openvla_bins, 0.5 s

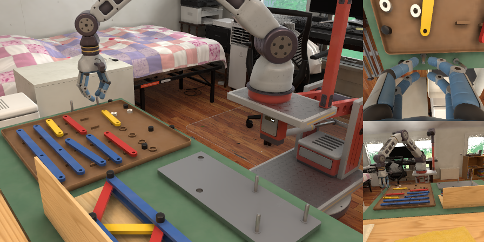R -309 -93 1301, -1 91 42, -79 25 -56, 18, tips 18 -17 147, 18 17 147, -18 16 147, -18 -16 147. Base. Camera 508, 1 -91 -42

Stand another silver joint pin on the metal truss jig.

128 130 129 128 128 128 20 128 131 128 128 124 128 128 124 128 128 131 128 128 128 128
